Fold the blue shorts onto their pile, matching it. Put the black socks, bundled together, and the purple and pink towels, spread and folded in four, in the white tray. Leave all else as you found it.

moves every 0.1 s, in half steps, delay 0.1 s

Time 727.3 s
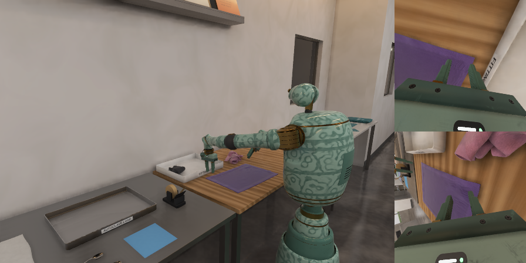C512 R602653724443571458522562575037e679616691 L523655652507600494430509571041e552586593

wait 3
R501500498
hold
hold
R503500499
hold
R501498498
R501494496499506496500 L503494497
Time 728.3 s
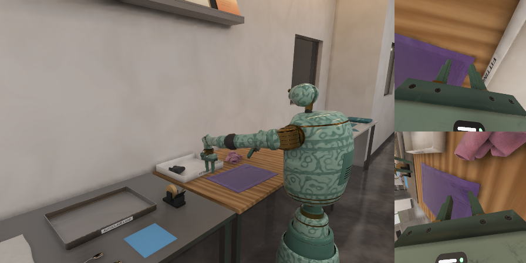C512 R602653724443571458522562575037e680616691 L523656652507600494430509571041e552586593

R504490495497512490500 L506490494
R505486493495520485500 L507488492501500503500
R507484492494526481503 L510486491
R508482490495528479500 L510484489
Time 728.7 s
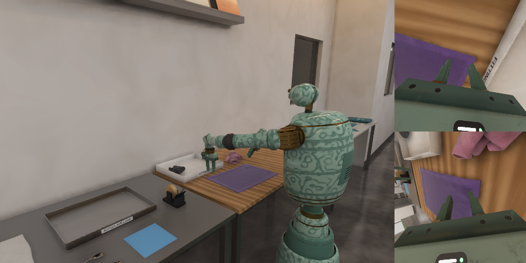C512 R603651722445576464539561569040e684617691 L525653651506600494430508571041e548584588

R506482489492528480500 L510484489502500501500e481482476
R507484487492528480500 L512486489
R508486488493528478500 L512486489501500503500
R508486488493528478500 L513486488
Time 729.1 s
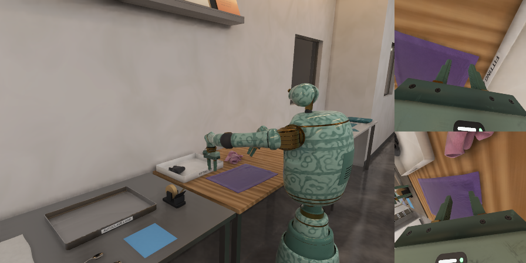C512 R604647720451582471562556554040e687616693 L527650649504600496430506571041e545581583

R508484488492526480500 L513486488502500501500
R508486488492528480500 L513486488
R507488486493528478500 L513488488
R509488486495528479500 L513488488501500503500
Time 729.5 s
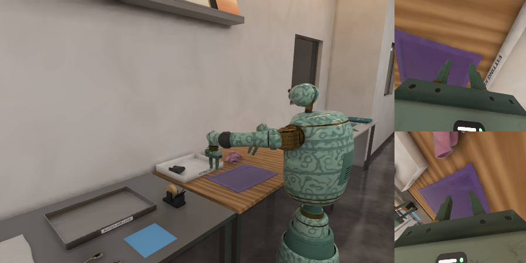C512 R606645717459588476581547536040e689614695 L530647646504600497430505571041e542579578

R509490486495528479503 L515490488
R508492484492528480500 L515490488
R508492484492528480500 L515490488
R510494484496528482500 L515490488502500501500
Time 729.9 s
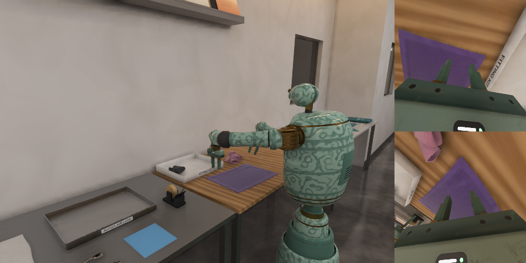C512 R608643714468592479593535515043e689610697 L533645644502600497430504571041e540577574

R507492486499530485500 L515490488
R507494486500532487500 L515490486
R507494486503534486500 L517492487500500500500
R508494484503534486500 L517492487
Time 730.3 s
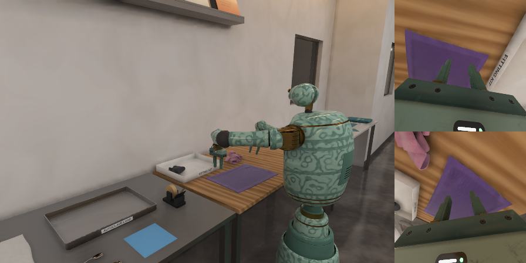C512 R609642711475596487597524491043e690608699 L536643641502600498430502571041e538576571

R509496482500532487500 L515492486
R509496482500532487500 L515492486502500501500
R509494482501532485500e492490506 L517492487
R509494480503532486500 L518494485
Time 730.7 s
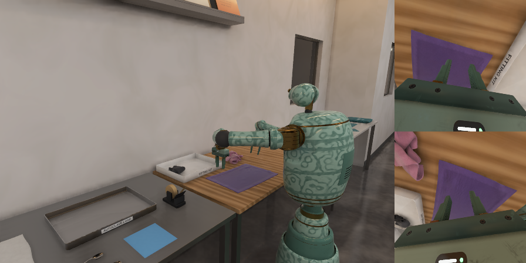C512 R611641707482598493593515467043e690605700 L540642638501600499430501571041e537575567

R507496479503532486500 L518494485499500502500
R509498482501534485500 L517494487
R507496479500534487500 L519494488
R507496479500532487500 L520494486502500501500
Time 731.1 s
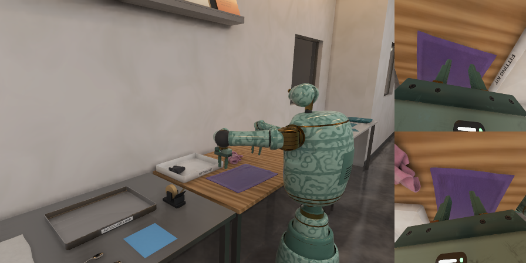C512 R613640703492600498583506445043e688601702 L544641635500600499430501571041e536574565

R508498477501530485500 L520494486
R509498482502524488500 L515496488
R506498489500518494500 L509498493
R502500494
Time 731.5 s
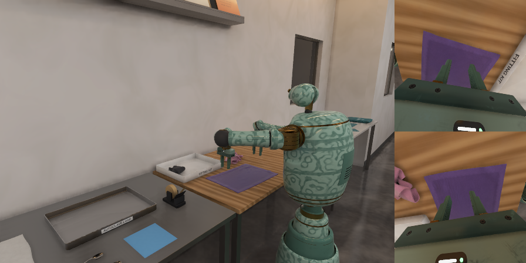C512 R614640699500600500571500430043e685598703 L547640633500600500430500571041e536573563

R501500498501502498500 L503498499
hold
hold
R501512496499502502500 L502512501
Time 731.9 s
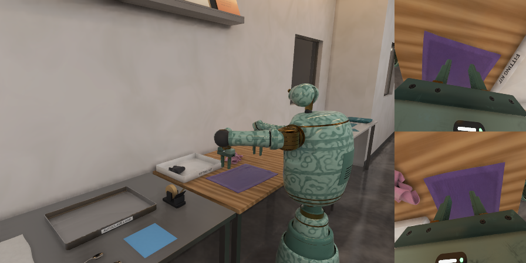C512 R614640699501600500571500429043e685597703 L547640633500600500429500571041e536573563

R502526494499502502497 L501528504500502500500
R504542495500502500500 L500542506500504500500
R504552495500504500500e506538483 L499554508500504500500
R505558493500506500500 L499558508500504500500
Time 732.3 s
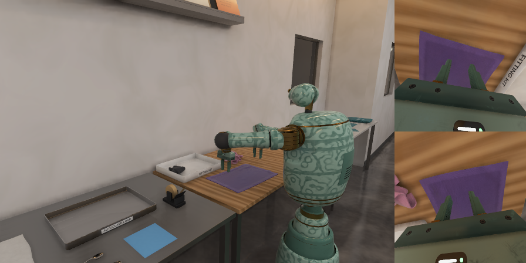C512 R615649698500600500569500427040e686603701 L547649634500600500431500572041e537578565

R505558493 L499558508502506501500
R505558493499504502500 L500558506502506501500
R505556493499506502500 L500556506500504500500
R503544492 L500544506500504500500
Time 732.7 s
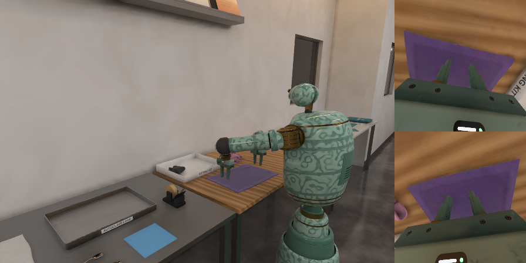C512 R615662696500600499566500425040e688611697 L547662636500600500434500575041e539586567

R501528496 L499528504
R501514496 L501514503
hold
hold
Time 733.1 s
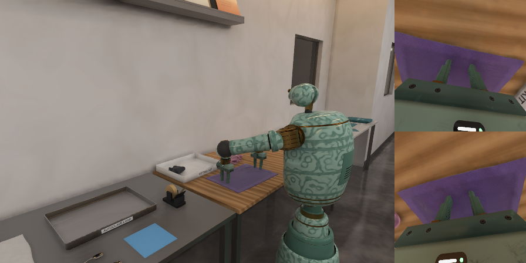C512 R616666696500600499566500425040e688613696 L547666637500600500435500576041e540589569

L501498498
R502500501500502500500
R502502501 L500502500
R500504500 L500504500
R500504500 L501504498
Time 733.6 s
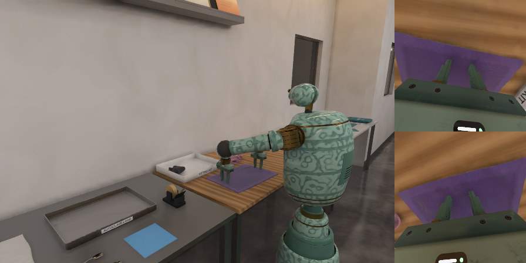C512 R616667696500600499565500424040e688613695 L547667637500600500435500576041e540589568

R501504498 L501504498
R501504498 L503504499
R500504500 L502506501
R502504501 L500506500
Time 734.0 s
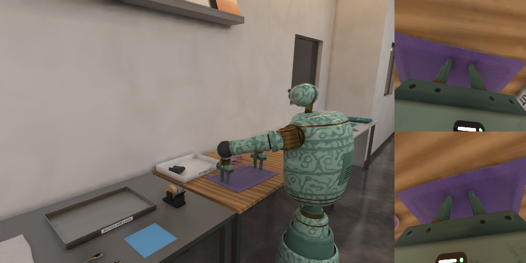C512 R616668696500600499565500424040e688613695 L547668637500600500435500576041e540590569

R502504501 L500504500
R500504500 L501504498500500500497
R501506498500500500497 L501506498500500500495
R501506498 L500506500
